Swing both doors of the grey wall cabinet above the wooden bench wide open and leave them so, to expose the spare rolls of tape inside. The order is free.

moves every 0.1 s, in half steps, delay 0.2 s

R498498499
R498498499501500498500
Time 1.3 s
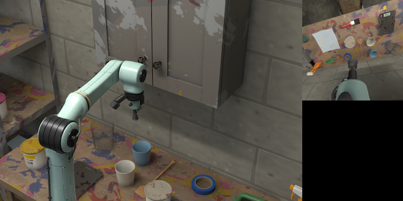C534 R479762604500600500418500557040e424720529

R499496502505498496500
R500494503509496494500
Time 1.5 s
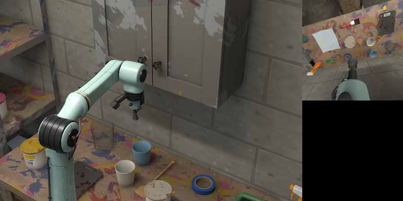C534 R480762605500600500418500557040e424720528

R505496506514494491500
R509496511519492487500
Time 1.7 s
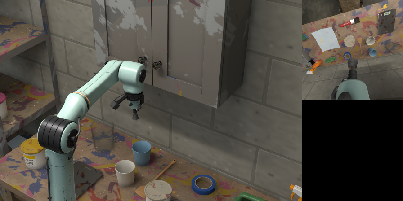C534 R480762605502600503417500556040e424720527

R512494514523490485500
R514494515527486483500
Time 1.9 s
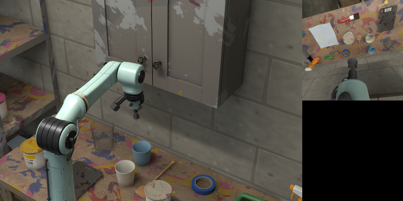C534 R481762607507599511415500553040e423720525

R517494517528486481500
R519496518530486482500
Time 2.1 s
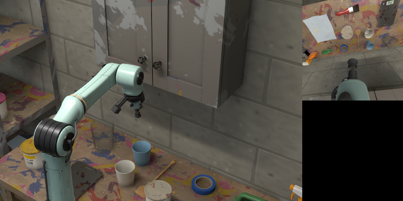C534 R483761609512597521413501549040e421719522

R520498520529486484500
R520496520529486484500
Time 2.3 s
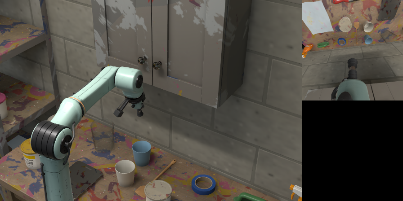C534 R485761611517593533410501544040e420719519

R520496524530486485500
R517496527532486486500
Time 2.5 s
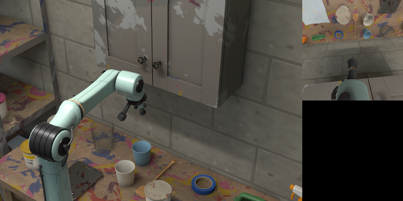C534 R488761613521588544408502539040e419719518

R513494529532488486500
R508492530534490487500
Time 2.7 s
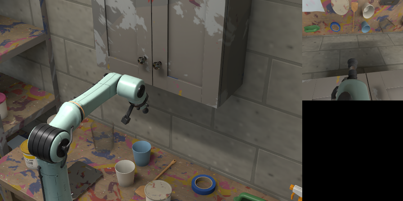C534 R489761616522582552407503536040e419719517

R502488536534490490500
R495486538534492490500
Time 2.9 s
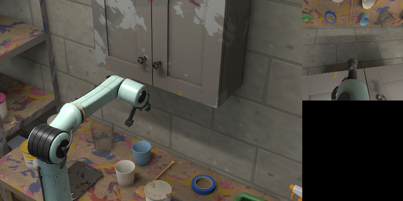C534 R491760621524572566405503531040e419720516

R488484541536496491500
R484480543536500494500
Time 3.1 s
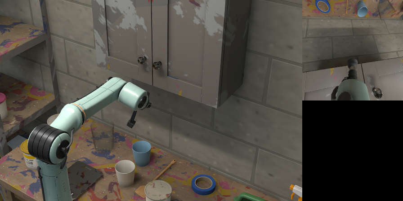C534 R491759625524561575404503528040e420720516

R480478545536502494500
R479478546535506493500
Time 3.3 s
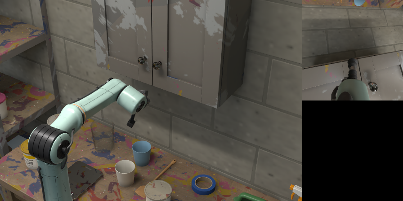C534 R490757630526550583404501529040e420720516

R480478545535512493500
R480480545532516493500
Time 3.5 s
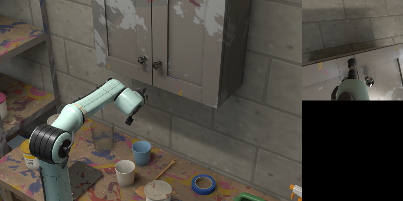C534 R487755636529537588405500531040e421719517

R482484542530518492500
R486486539527520493500
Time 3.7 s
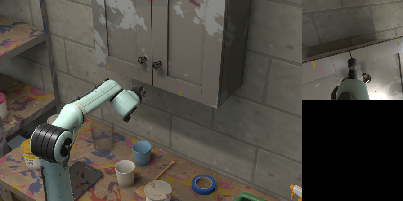C534 R486753641535525590407498536040e421719519

R489486536525522493500
R493490527520522492500
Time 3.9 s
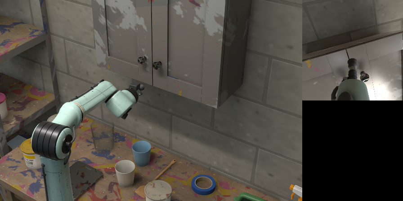C534 R484751645542515589410497543040e421719522

R493494520515520493500
R497496515511514495500
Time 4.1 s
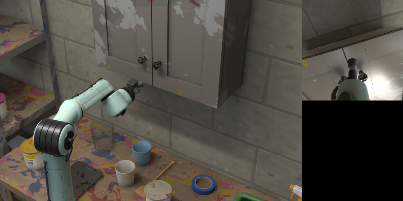C534 R484751648549508587413496549040e422720524

R500496507507508497500
R498496503504504498500
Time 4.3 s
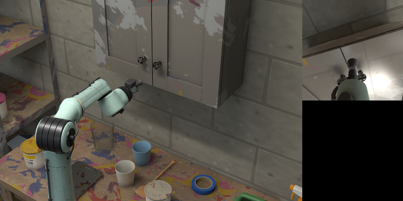C534 R484750651555502583417495555040e423720528

hold
hold
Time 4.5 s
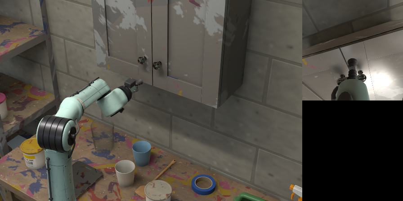C534 R484750651557501582418494557040e423720529

hold
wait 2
R498496496
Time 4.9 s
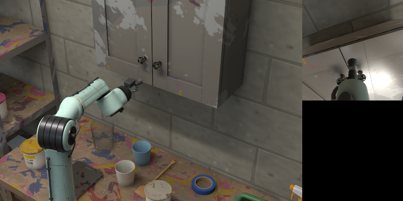C534 R484750651557500582418494557040e423720529

R496496495
hold
hold
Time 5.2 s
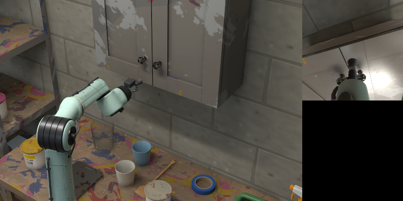C534 R483750651557500582418495557040e423720529

R500498500500500500460
R503498502
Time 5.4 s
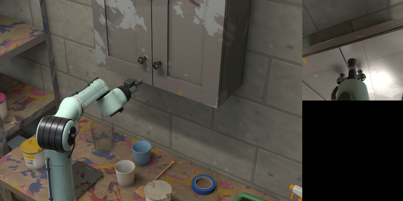C534 R483750651557500582418495557040e423720529

R509498509
R517498517
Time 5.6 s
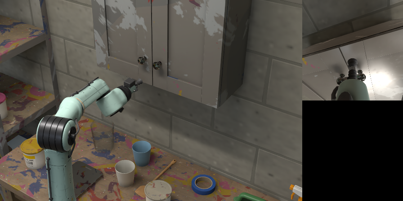C534 R484750652557500582418495557040e423720529

R524500525
R524500525
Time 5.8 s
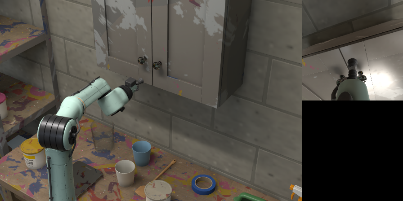C534 R486750654557500582418494557000e424720532

R519498521
R511498515
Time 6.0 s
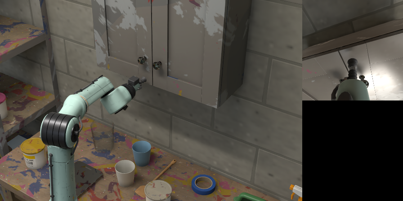C534 R489750657557500582418495557000e425721535

R506498509
hold
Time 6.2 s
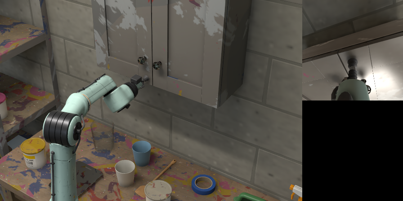C534 R490750659557500582418495557000e426721538

hold
R496498495500502500500
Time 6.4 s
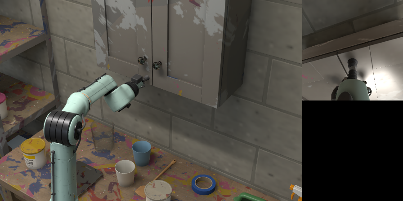C534 R491750659557500582418495557000e426721538

R493498490500506500500
R487498481500510500500
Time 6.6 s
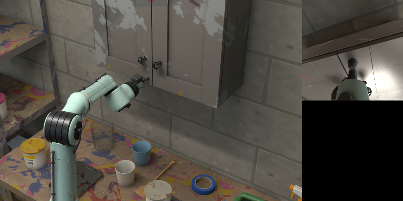C534 R490750659557500582418495557000e426721538

R480498473500512500500
R472498467501516498500
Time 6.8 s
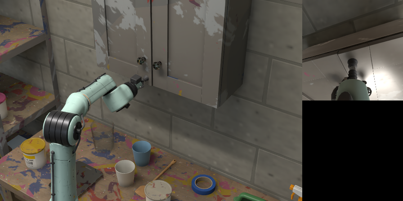C534 R489750657560500580420495560000e425721536

R465498460501522498500
R454498455500526500500
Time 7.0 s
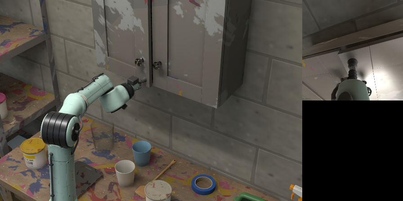C534 R486750653565500576424495565000e424720534

R445498450502530501500
R435498451502532501500
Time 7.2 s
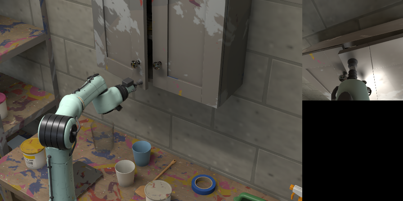C534 R481750648573500568432495573000e422720530

R426498449500532500500
R417498455500528500500
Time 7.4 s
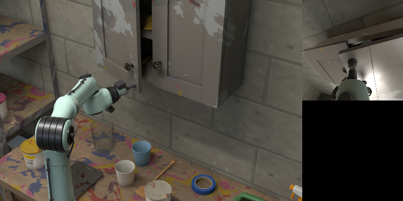C534 R474750642581500559442494581000e421720527

R413498460500524500500
R419498469500520500500
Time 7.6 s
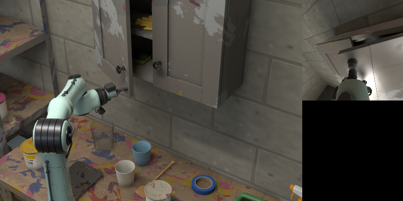C534 R465750637587500549451495587000e420720526

R429498479500518500500
R442498485500514500500
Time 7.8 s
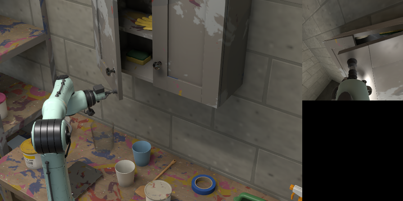C534 R456750633591500541459495591000e419720526

R455498490500510500500
R472498495500506500500
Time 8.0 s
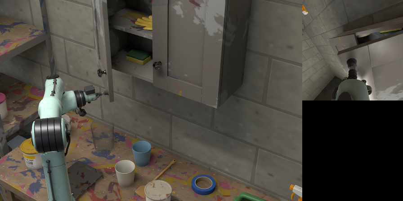C534 R449750631594500535465495593000e418720528

R484498496500504500500
R492498497
